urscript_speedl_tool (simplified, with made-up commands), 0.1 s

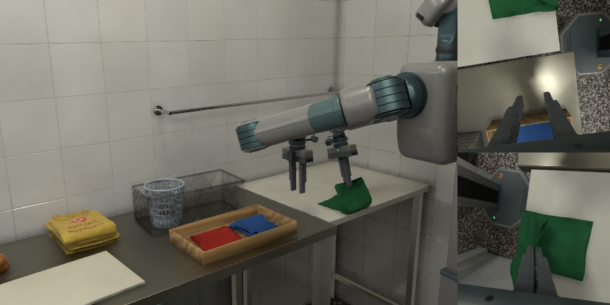R 502 603 1856, 16 96 -22, -57 28 78, 2. L 264 576 1721, 2 100 -3, 58 -3 -81, 40. Base. Camera 710, -1 24 97, 100 2 0

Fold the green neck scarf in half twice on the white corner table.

right: speedl(in_tool([-0.003, 0.089, 0.043, 0.23, -0.01, 0.01]), a=5)
right: rq_move(255)
left: speedl(in_tool([0.000, 0.000, 0.000, 0.00, 0.00, 0.00]), a=5)
left: rq_move(176)
set_base([0.000, 0.000, 0.00])
